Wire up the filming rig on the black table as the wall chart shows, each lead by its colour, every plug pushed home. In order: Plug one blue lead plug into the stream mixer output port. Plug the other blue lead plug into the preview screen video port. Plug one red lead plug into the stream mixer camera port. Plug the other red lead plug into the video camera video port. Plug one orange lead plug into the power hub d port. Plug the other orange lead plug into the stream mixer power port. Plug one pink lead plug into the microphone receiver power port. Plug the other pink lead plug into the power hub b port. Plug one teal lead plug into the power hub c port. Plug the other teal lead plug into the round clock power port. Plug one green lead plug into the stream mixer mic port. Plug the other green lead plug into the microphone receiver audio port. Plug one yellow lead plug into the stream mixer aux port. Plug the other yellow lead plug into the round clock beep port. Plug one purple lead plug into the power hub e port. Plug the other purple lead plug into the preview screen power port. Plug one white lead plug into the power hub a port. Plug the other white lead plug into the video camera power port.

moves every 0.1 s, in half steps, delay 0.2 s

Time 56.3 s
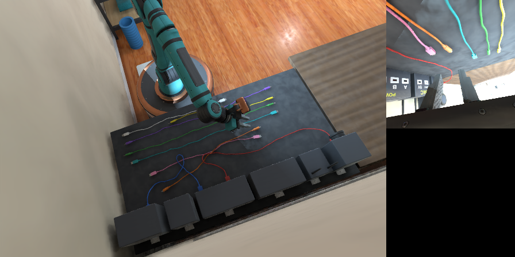C565 R534759367576564503497499600029

E406500
E433500
hold
hold
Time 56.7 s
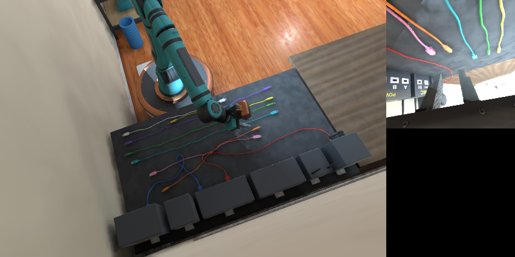C565 R534759367576564503497499600029

hold
hold
hold
hold
R512510500500492500495
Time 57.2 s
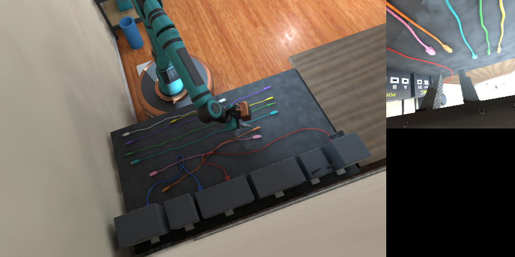C565 R534759367576564503497499600029

R528526501500484500500
R548548500500472500500
R556560502500464500500
R552566504500458500500
R540566505500458498500
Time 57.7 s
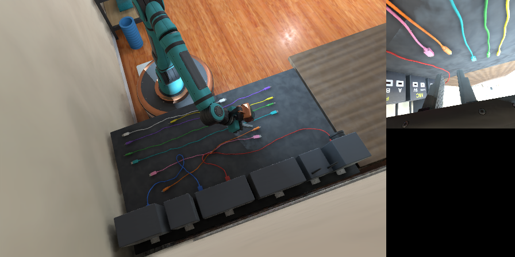C565 R539764367576565510487499599024

R523558505500466498500
R511548505501476498500
R502534505
R499520502500494500500
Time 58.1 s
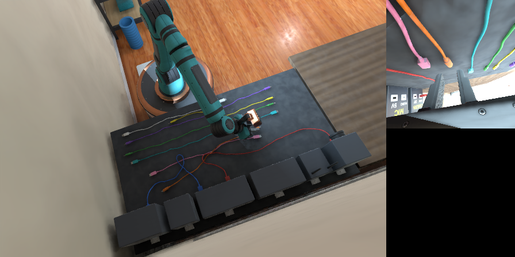C565 R546775367572564527465499594024

R497510501
hold
hold
hold
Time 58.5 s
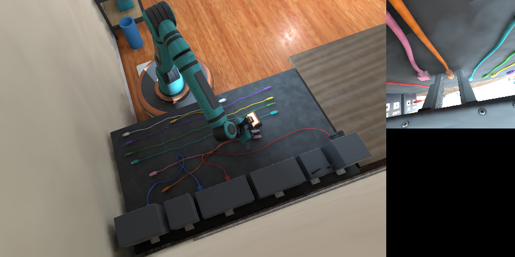C565 R546779367571564530461499592024

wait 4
R497496501500500500476
hold
hold
hold
R499488502
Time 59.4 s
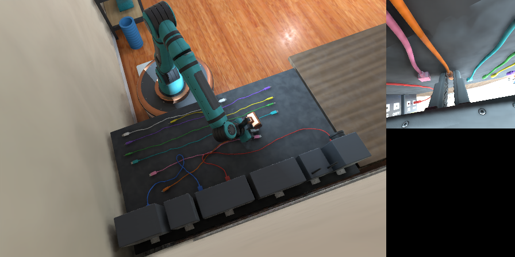C565 R546779367570564530461499592011

R499476502
R499454497500504500500
R499432491500510500500
R500426480498522499500
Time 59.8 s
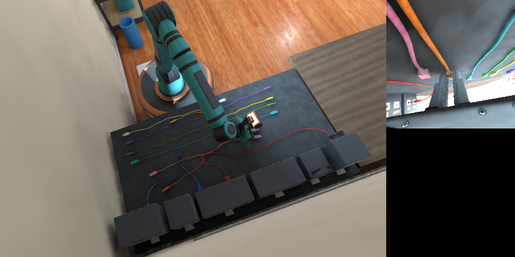C565 R546775367571564529462499593010

R499434470498534499500
R499454461498542499500
R497474455500548500500
R497488454500550500500
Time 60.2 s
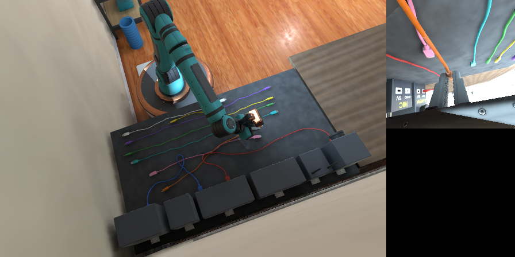C565 R546765362575565516480499598010

R495494457498550500500
R494498457498550500500
R493498458498550500500
R492498458498550500500
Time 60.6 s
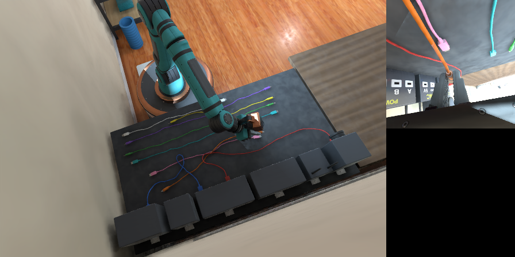C565 R546764355576565497505499600010

R491498461498552500500
R491498461498552500500
R490498461498552501500
R489496462498550501500
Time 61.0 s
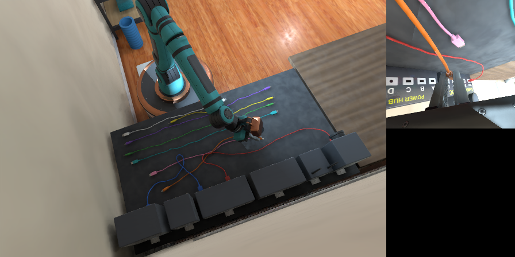C565 R545765348572565475533499594010

R488498462498550501500
R490498463498548501500
R489498467500546500500
R491496470500542500500
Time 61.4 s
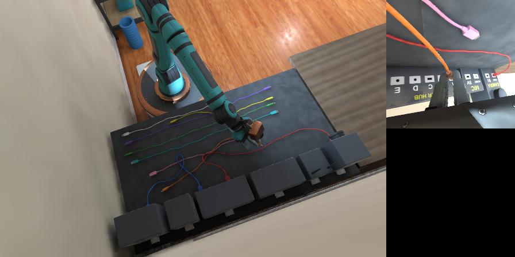C565 R543765341562565456558500581010

R491496474499538498500
R491496473497534500500
R493496473497532500500
R492500469499534501500
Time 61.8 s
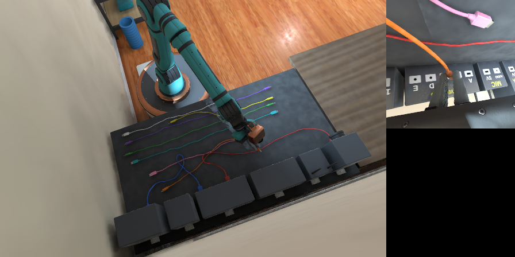C565 R542765336551565443575500566010

R495502465500534500500
R494508458500536500500
R495514449500536500500
R498518445498536499500
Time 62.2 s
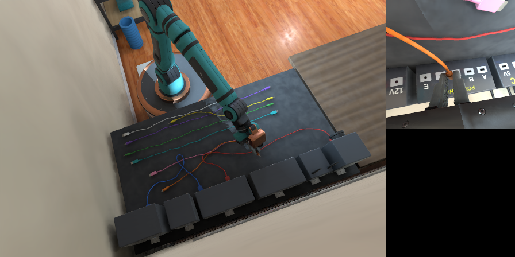C565 R541766330539565435586500551010

R500518448498530499500
R501514461498522499500
R501506477498514499500
R499500491
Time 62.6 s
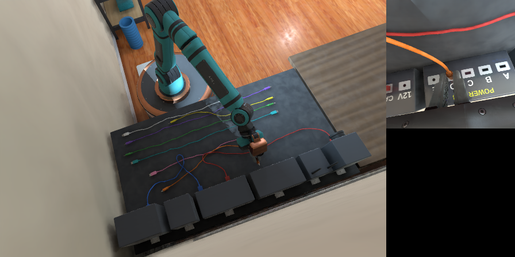C565 R541769321527565429594500535010

hold
hold
hold
R500500500497500501500
R501502498496500501500
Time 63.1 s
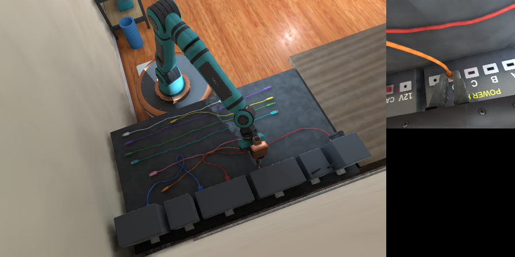C565 R541770320525564428595500532010

R502504494494500498500
R503502492
R503500491
R504498489
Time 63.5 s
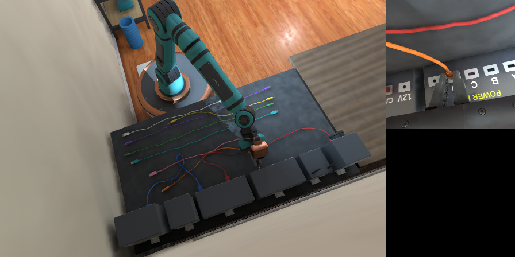C565 R542770319525563426595500532010

R504496489
R502496488
R502494488
R503494486
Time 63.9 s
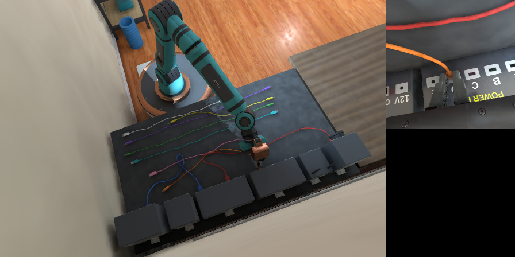C565 R542771317525563426595500532010

R505496485
R506496483
R506496483
hold
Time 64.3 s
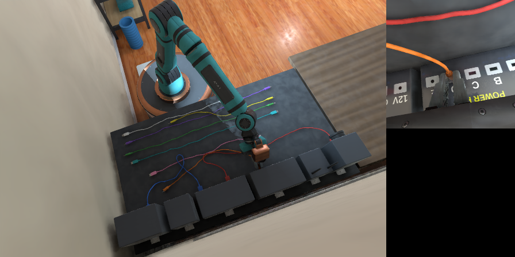C565 R543771316525563427595500532010

R503496492
R501496498
R500496500
hold
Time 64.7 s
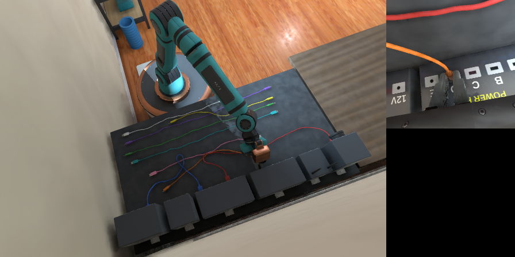C565 R543771315525563427595500532010

hold
R497496501500500500500
hold
hold
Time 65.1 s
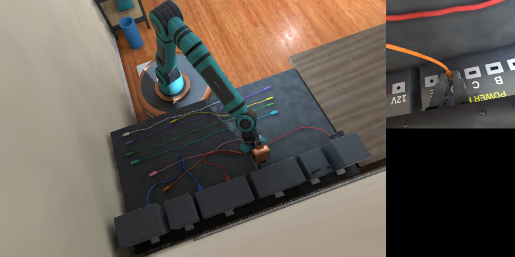C565 R543771315525563427595500532010

hold
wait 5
R499496502500500500514
hold
hold
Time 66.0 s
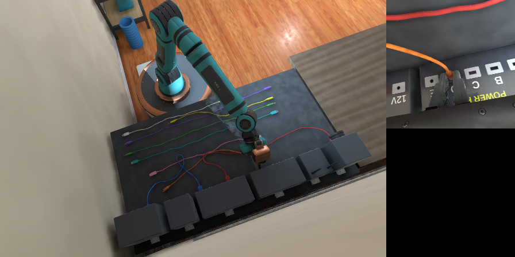C565 R543771315525563427595500532022

hold
R496486507498500499500
R492468516
R481448519498502499500
R466436512498510499500
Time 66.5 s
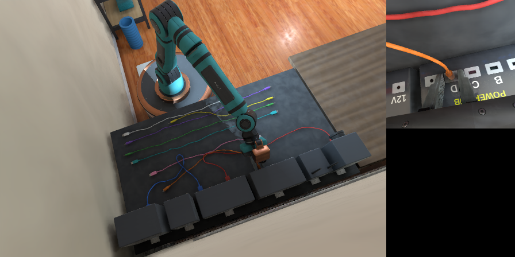C565 R543769316525563426595500532024

R442440497500520500500
R413454482500534500500
R390468476500542500500
R377482474500548502500
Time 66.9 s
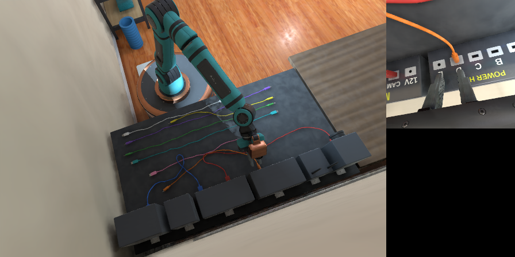C565 R535760316518563424597500523024

R370490475500550502500
R370496476502550502500
R369496477500550500500
R367498477500552500500
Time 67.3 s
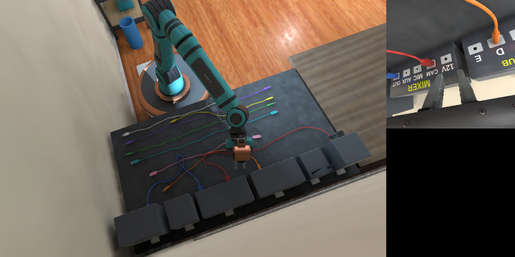C565 R515758312497563422600500496024

R369498477500552500500
R368498479500552502500
R371496479500550502500
R369496480501550502500
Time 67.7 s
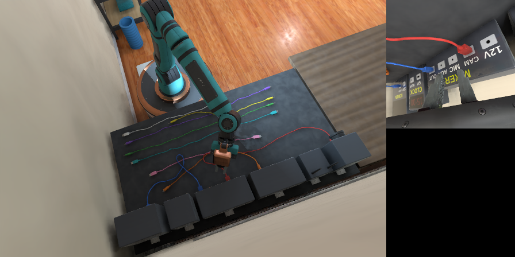C565 R493758308476564427595500468024

R371496480501550502500
R370498482501552502500
R372500483501552502500
R372500484500552500500
